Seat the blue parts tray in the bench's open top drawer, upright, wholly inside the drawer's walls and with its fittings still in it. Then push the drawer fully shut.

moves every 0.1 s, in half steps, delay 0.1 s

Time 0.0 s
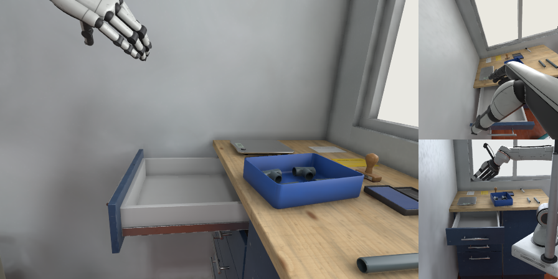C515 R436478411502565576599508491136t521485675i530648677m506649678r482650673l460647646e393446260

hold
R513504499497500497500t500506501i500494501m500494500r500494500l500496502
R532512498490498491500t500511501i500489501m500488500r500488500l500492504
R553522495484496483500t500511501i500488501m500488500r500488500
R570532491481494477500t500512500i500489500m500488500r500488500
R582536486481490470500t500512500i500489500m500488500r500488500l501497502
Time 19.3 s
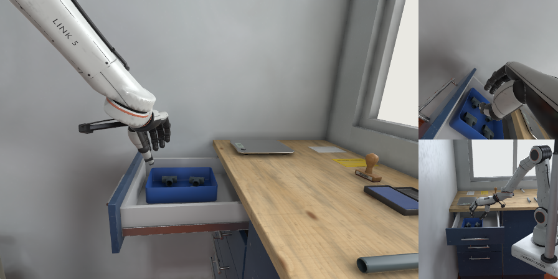C515 R451559419507591541480461590040t521535676i530597678m505597677r482598673l461600655e409439311

R400498526503504530500
R400500526503504530500
R402502526503504530500
R401510524501504529500
R401524522501504527500
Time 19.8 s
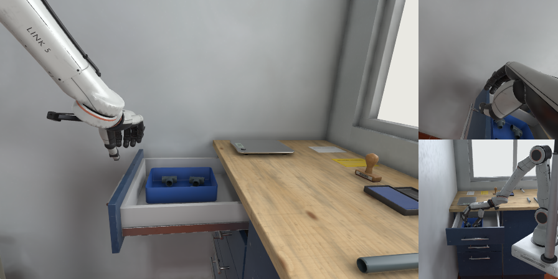C515 R423559426485590542496457590040t521535676i530597678m505597677r482598673l461600655e404438312

R409542516502504523500
R421562509503504521500
R436582500501502519500
R452596496502502515500
R472602497501502511500
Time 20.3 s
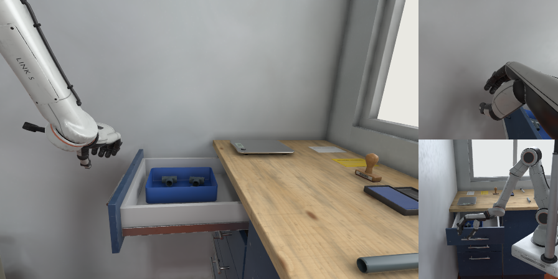C515 R397575430467585542508458590040t521536676i530597678m505597677r482598673l461600655e407445333

R490602497500502506500
R513582499
R529556499
R543530503
R550510505500504500500
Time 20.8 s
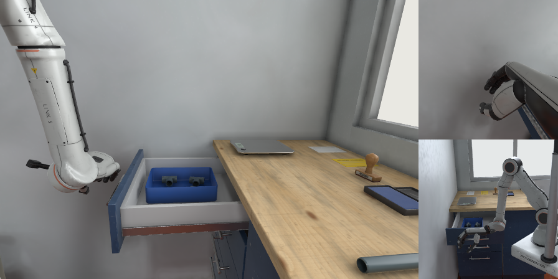C515 R398596430464583543511458590040t521535676i530597678m505597677r482598673l461600655e417458352

R557498504501512496500
R566496507502524494500l495501500
R577498507500530494500
R589498509500534494500l494500500
R595498508500538494500l493500500
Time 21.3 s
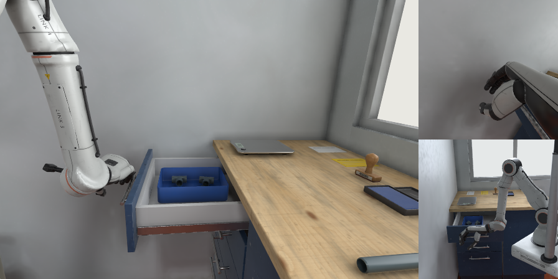C515 R415596433475584548523456587040t521535676i530597678m505597677r482598673l465602655e420458351

R595498508500540494500l492499500
R595498510502538494500
R595500510502538494500l493500500
R593500510500538494500l493500501
R592500511500538492500l493500501
